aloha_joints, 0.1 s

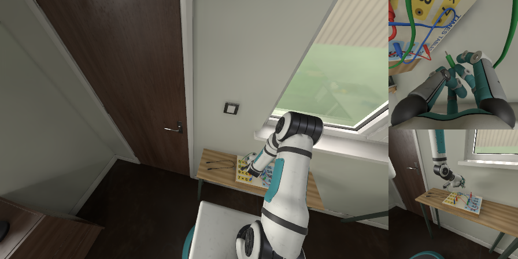R joints 7 54 123 14 -49 -4, 612 -116 155, 74 -28 -61, 60 -16 79, 15, tips 0 27 100, 24 -8 146, 8 5 144, -9 6 144, -23 -8 146. Torso joints 871. Base. Camera 19 207 1016, 65 17 -74, 25 -97 0
[0.130, 0.948, 2.145, 0.238, -0.863, -0.071, 0.10, 0.000, 0.027, 0.100, 0.024, -0.008, 0.146, 0.008, 0.005, 0.144, -0.009, 0.006, 0.144, -0.023, -0.008, 0.146, 0.871, 0.000, 0.000, 0.000]

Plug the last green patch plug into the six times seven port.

[0.082, 1.047, 2.072, 0.279, -0.902, -0.040, 0.00, 0.000, 0.027, 0.099, 0.024, -0.008, 0.146, 0.001, 0.003, 0.141, -0.001, 0.005, 0.142, -0.023, -0.008, 0.146, 0.871, 0.000, 0.000, 0.000]
